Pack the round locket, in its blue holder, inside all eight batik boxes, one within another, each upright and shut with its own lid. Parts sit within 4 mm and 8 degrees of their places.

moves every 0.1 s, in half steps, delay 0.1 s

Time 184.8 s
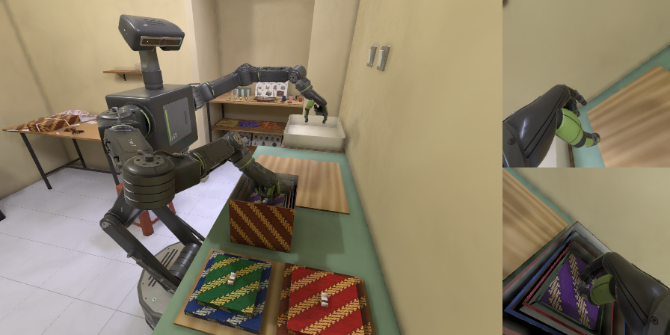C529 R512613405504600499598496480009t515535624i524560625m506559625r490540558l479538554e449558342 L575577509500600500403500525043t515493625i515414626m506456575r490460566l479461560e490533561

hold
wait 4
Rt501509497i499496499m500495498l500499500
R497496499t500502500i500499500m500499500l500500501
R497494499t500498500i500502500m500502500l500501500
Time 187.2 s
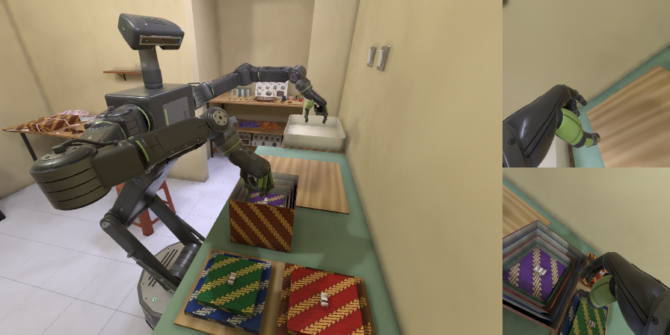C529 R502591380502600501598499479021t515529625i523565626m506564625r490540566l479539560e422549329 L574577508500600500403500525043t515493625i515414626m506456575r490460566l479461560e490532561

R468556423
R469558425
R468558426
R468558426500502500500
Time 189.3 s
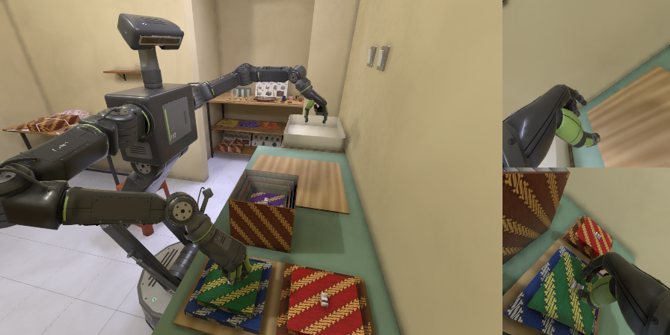C529 R488626344500600501598501478021t515529625i523565626m506564625r490540566l479539560e393555327 L574577508500600501403500525043t515493625i515414626m506456575r490460566l479461560e490532561

hold
R498500501
R498504501
R498508501
R497508499
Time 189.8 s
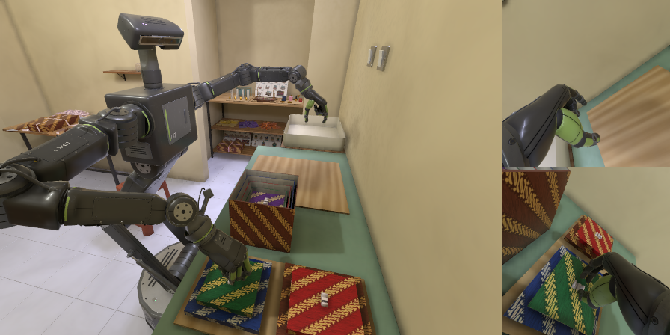C529 R488627344500600501598501478021t515529625i523565626m506564625r490540566l479539560e393556327 L574577508500600501403500525043t515493625i515414626m506456575r490460566l479461560e490532561

R497508499500502500500
R498508501
R499508503
R498506501
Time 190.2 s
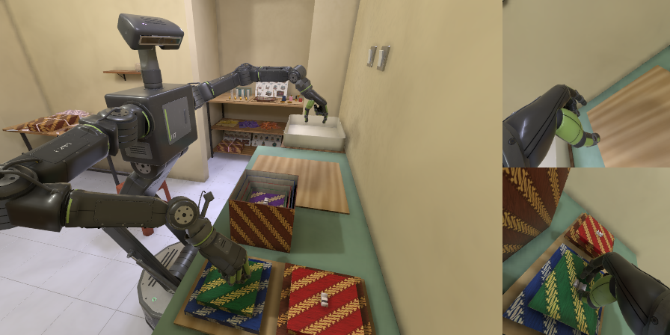C529 R488629344499600501597501477021t515529625i523565626m506564625r490540566l479539560e394556327 L574577508500600501403500525043t515493625i515414626m506456575r490460566l479461560e490532561

R497506502
R497508502
R498508501
R500506500
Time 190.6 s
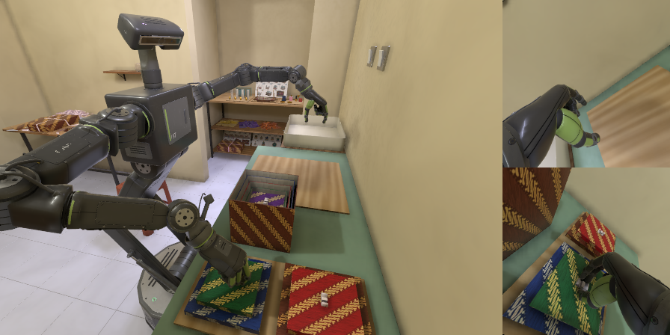C529 R487631344499600501597501477021t515529625i523565626m506564625r490540566l479539560e394556327 L574577508500600501403500525043t515493625i515414626m506456575r490460566l479461560e490532561

R498508501m500501500
R498498501
R497496499
hold
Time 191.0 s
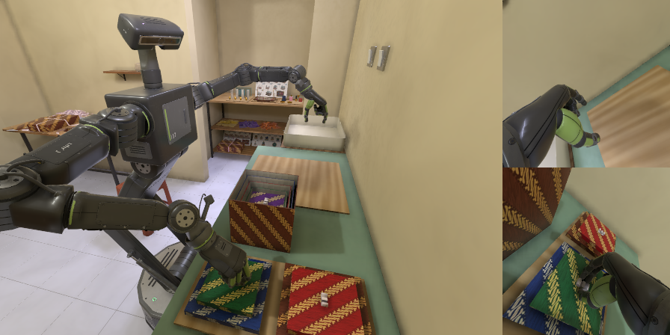C529 R488631344499600501597501477021t515529625i523565625m506565625r490540566l479539560e395557327 L574577508500600500403500525043t515493625i515414626m506456575r490460566l479461560e490532560

hold
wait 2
Rt500506500i500495500m500495500
hold
Rt500506500i500494500m500495500
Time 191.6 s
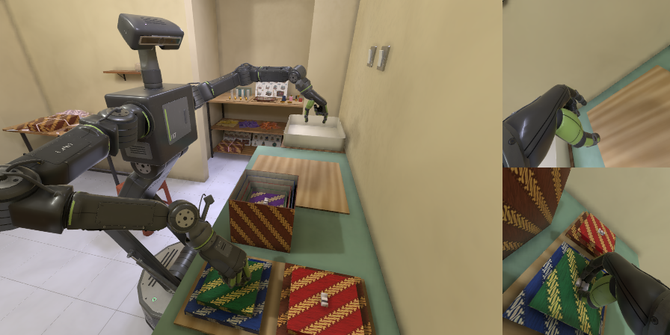C529 R488631344499600501597501477019t515530625i524564626m506564625r490540566l479539560e394557327 L574577508500600501403500525043t515493625i515414626m506456575r490460566l479461560e490532561

Rt500505500i500494500m500495500
Rt500503499i500498499m500499499
Rt501509497i499496498m500497498r500500499l500500499
Rt501515494i499494497m500495497r500500497l500500497
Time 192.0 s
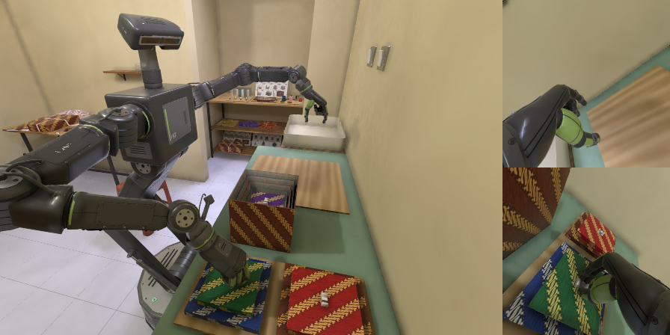C529 R488631344499600501597501477011t515534625i524560626m506560625r490540566l479539560e394557327 L574577508500600501403500525043t515493625i515414626m506456575r490460566l479461560e490532561

Rt501516494i499492497m499493497
Rr500500497l501500497
Rm499493497r500500497
Rl501501498
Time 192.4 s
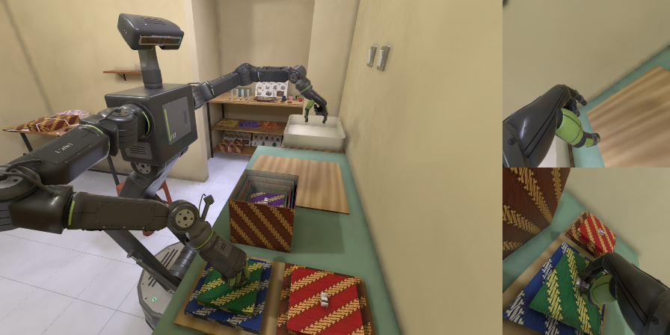C529 R487631344499600501597501477009t515535624i524559625m506560625r490540562l479540556e394557327 L574577508500600501403500525043t515493625i515414626m506456575r490460566l479461560e490532561

Rr500500497l500500498
hold
Rt502515495i498493498l501498500
hold
Rr500501499
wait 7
R498486501
